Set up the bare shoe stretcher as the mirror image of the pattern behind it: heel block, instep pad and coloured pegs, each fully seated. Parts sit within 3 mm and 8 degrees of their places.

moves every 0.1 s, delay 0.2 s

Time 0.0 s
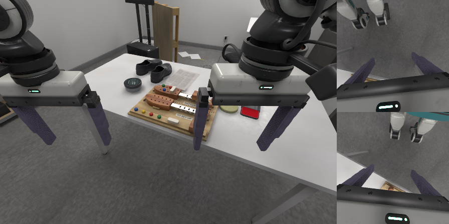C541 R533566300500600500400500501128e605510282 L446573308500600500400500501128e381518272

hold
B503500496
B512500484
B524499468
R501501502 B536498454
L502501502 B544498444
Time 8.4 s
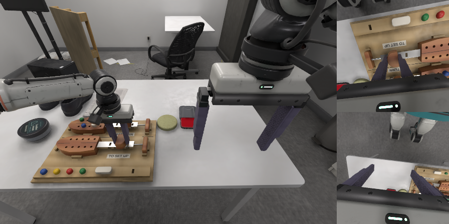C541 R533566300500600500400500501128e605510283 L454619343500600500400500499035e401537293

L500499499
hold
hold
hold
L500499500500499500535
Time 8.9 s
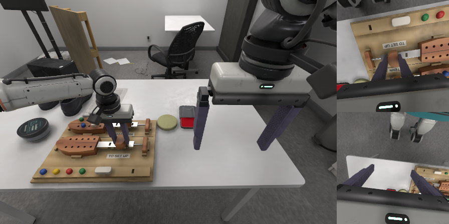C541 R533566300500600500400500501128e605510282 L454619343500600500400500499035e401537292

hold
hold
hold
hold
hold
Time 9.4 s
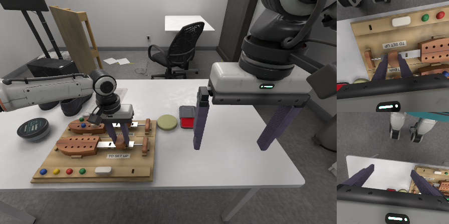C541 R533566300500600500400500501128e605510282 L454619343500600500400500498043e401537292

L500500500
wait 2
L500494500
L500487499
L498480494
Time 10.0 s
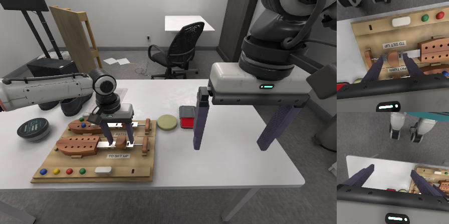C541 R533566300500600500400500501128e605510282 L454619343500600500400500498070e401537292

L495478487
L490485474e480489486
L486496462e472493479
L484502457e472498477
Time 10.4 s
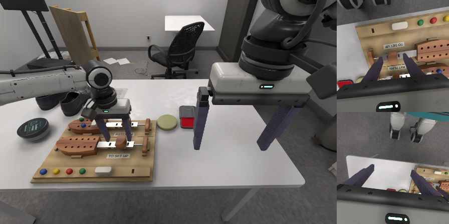C541 R533566300500600500400500501128e605510282 L453611340500600500400500498070e397533290

L485505458
L488511466
L490518475
L494519485
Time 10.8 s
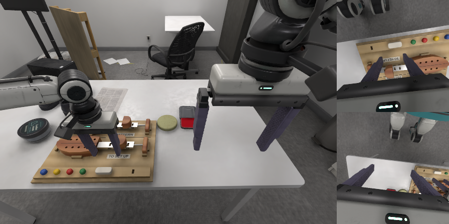C541 R533566300500600500400500501128e605510282 L447611322500600501400500498070e385532280

L499514494
L500508499
hold
hold
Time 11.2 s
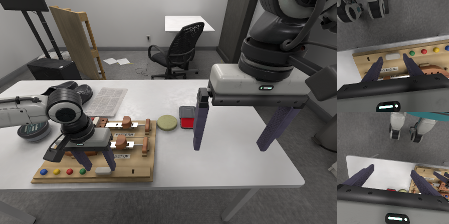C541 R533566300500600500400500501128e605510282 L444618315500600500400500498070e381535276

hold
L500506501
L500512501
L500513501
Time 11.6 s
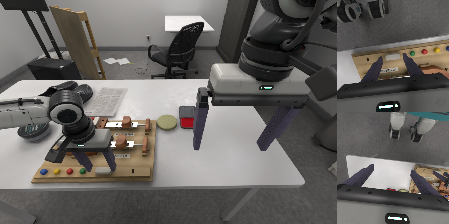C541 R533566300500600500400500501128e605510282 L444619315500600500400500498070e382536276

L501510500
L501505500
hold
L500500500
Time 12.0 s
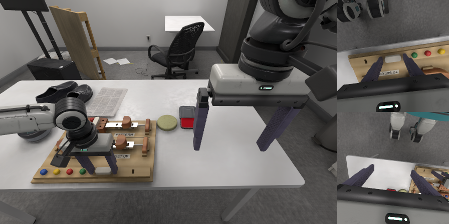C541 R533566300500600500400500501128e605510282 L444624315500600500400500498070e382538277

hold
L500500500500501500467
hold
hold
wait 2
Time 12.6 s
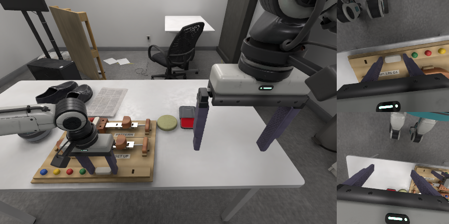C541 R533566300500600500400500501128e605510282 L444624315500600500400500499070e382538277

hold
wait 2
L500494500
L500487500
Re500500500 L499484501500506500500e498490498
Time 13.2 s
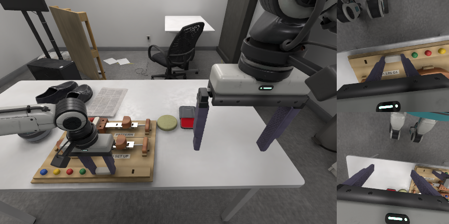C541 R533566300500600500400500501128e605510282 L444624315500600500400500499055e382538277

L498484501500513500500
L496484503500516500500
L495486506499517500500
L492489509499517500500
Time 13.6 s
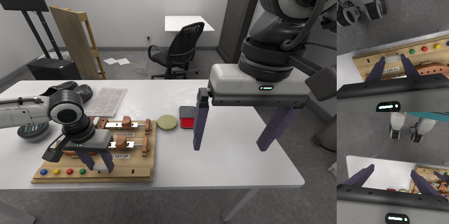C541 R533566300500600500400500501128e605510282 L444618316500600500400500509055e381535276

L491492511500518500500
L489495512501518500500
L489497512501518500500
L489499512500518501500
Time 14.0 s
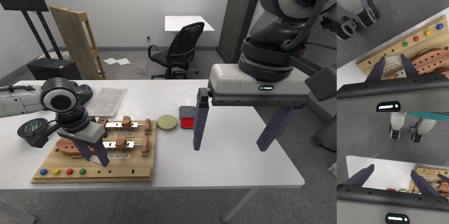C541 R533566300500600500400500501128e605510282 L440613319500600500406500535055e381533275

L489500512500518501500
L489500512500518500500
L489500512500518500500e500498500
L489500512501518500500e501498501
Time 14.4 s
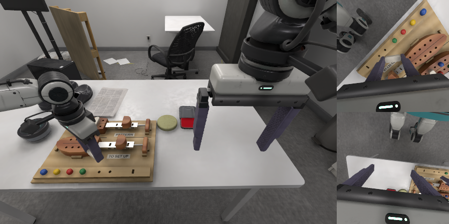C541 R533566300500600500400500501128e605510282 L436612325500600500420500560055e380534275

L489500513501518500500e501500501
L488500512500518500500e501500501
L489500512500518500500
L489500512501518500500
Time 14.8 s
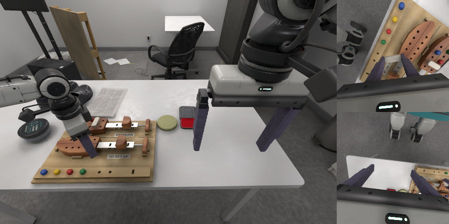C541 R533567300500600500400500501128e605511282 L430612330500600500440500580055e380533275

L489500512501518501500
L489500513500518501500
L489500513500518500500
L489501512500517500500
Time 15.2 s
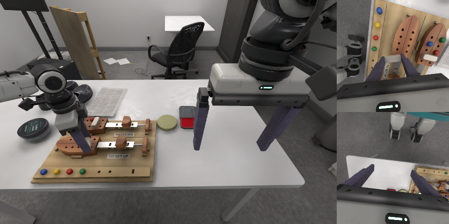C541 R533566300500600500400500501128e605510282 L425612335500600500464500593055e381534276

L489503511501517500500
L492506509501513500500
L495508506500508500500
L498506503500504501500
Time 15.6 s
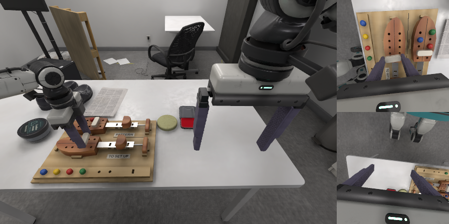C541 R533566300500600500400500501128e605510282 L421613341500600500491500600055e382535277

hold
L500500499500500500500
hold
hold
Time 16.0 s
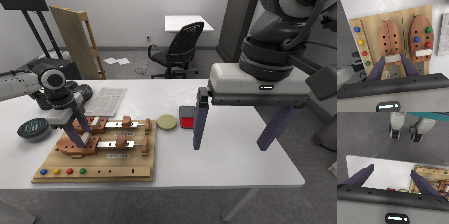C541 R533566300500600500400500501128e605510282 L419615342499600500499500600055e383536278

L500502500
L500504500
L500506500
L500506500
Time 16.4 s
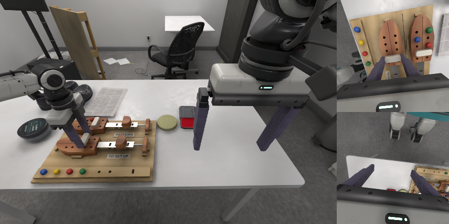C541 R533566300500600500400500501128e605510282 L419615342500600500498500600055e383536278

L500504500
hold
hold
hold
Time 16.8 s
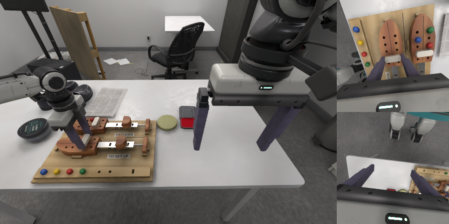C541 R533566300500600500400500501128e605510282 L419617342500600500499500600055e383536278

L500507499e501498500
L500511499
L500513499
L500512499
L500509499
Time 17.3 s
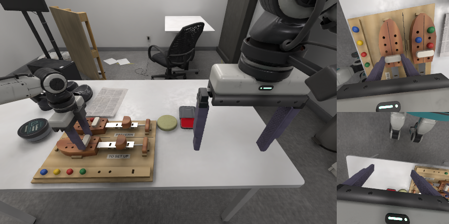C541 R533566300500600500400500501128e605510282 L419618342499600500499500600055e383536278

L500508499
L500504499
L500500499
L500499499
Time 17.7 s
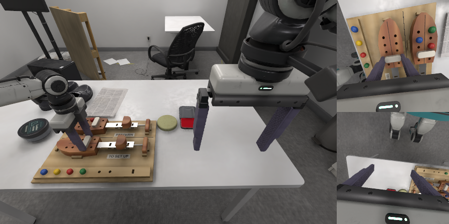C541 R533566300500600500400500501128e605511283 L419619343500600500499500600055e383537279

hold
hold
hold
L500499500500500500510
hold
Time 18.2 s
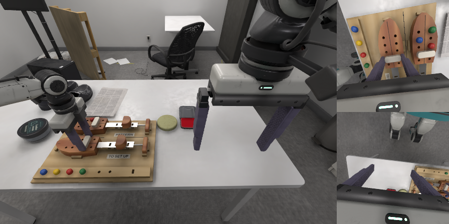C541 R533566300500600500400500501128e605510282 L419619342500600500498500600055e383536278

hold
hold
hold
L500500500
hold
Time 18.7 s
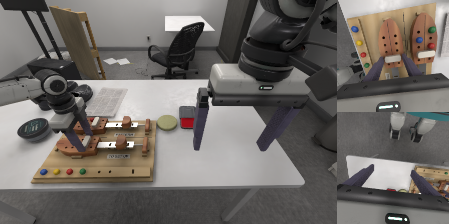C541 R533566300500600500400500501128e605510282 L419619342500600500498500600065e383536278

hold
L500493500
L500486498
L498483486
L494485472
L491492459
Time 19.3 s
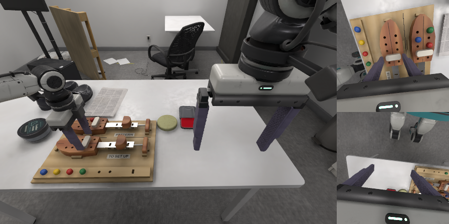C541 R533566300500600500400500501128e605510282 L419615341500600500498500600065e382535277

L491500453
L492509456
L494515464
L496517478
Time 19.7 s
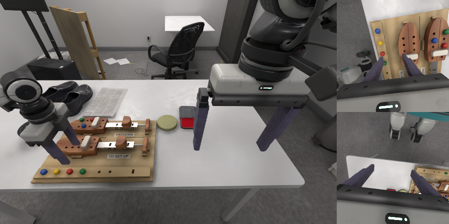C541 R533566300500600500400500501128e605510282 L415613323500600501498499600065e373535264

L498516491e498501496
L499510497
L500503500
hold
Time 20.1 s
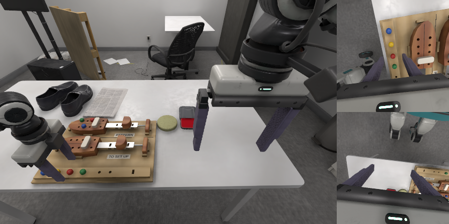C541 R533567300500600500400500501128e605511282 L414620315500600500498500600065e369537256

hold
L499506500500500500464
L499512500
L499512501
